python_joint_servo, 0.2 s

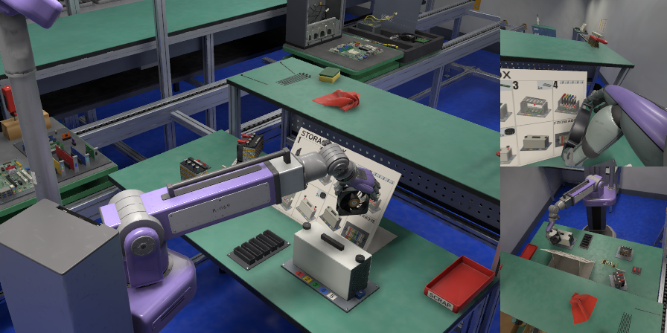R joints 36 97 52 15 -55 17, 624 -328 248, 32 30 -90, 66 -75 -1, 89, tips 15 -3 122, 21 102 119, 4 100 123, -12 97 120, -28 96 101. Torso joints 662. Base. Camera -711 -797 1165, 73 45 -52, 53 -85 0
arm.servo_j([0.633, 1.687, 0.052, 0.260, -0.969, 0.305])
arm.gripper.move(0.089)
arm.move_thumb(0.015, -0.003, 0.122)
arm.move_index(0.021, 0.102, 0.119)
arm.move_middle(0.004, 0.100, 0.123)
arm.move_ring(-0.012, 0.097, 0.120)
arm.move_little(-0.028, 0.096, 0.101)
torso.move(0.662)
base.move(0.000, 0.000, 0.000)

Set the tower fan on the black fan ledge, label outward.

arm.servo_j([0.508, 1.688, 0.025, 0.094, -0.931, 0.585])
arm.gripper.move(0.074)
arm.move_thumb(0.015, 0.011, 0.123)
arm.move_index(0.021, 0.097, 0.120)
arm.move_middle(0.004, 0.093, 0.123)
